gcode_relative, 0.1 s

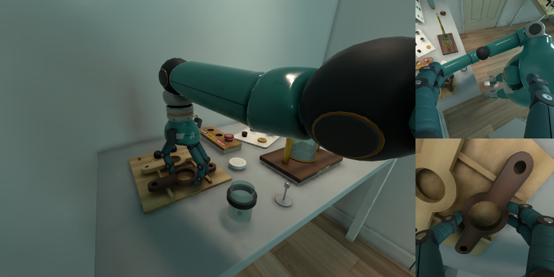R 567 -10 791, -2 -1 -100, -56 -83 2, 64, tips 0 -41 145, 12 39 147, -12 41 147. L 380 85 1381, -16 -67 -72, -98 5 17, 126, tips 0 75 145, 12 -74 147, -12 -74 147. Base. Head -9 24. Camera 199 -14 1052, 90 -14 -41, -15 -99 0

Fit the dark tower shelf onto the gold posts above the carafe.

T1 G91 G1 X0.0 Y0.0 Z1.8 A0.0 B0.0 C0.0 S48.9
